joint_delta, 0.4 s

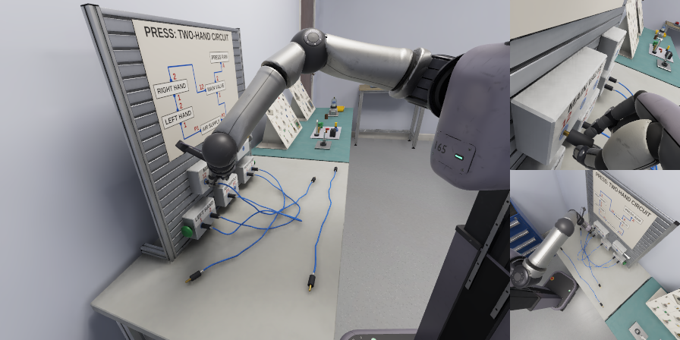R joints 112 11 35 77 90 82 1, 596 -183 174, 50 -20 -84, -37 -93 0, 3, tips 13 29 104, 13 51 105, 6 37 52, -8 37 46. Torso joints 824. Base. Camera 437 380 479, 6 -90 -44, -100 -3 -8

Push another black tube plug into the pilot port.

R525513495573482489542502t500498500i500501500m500500501r500500500
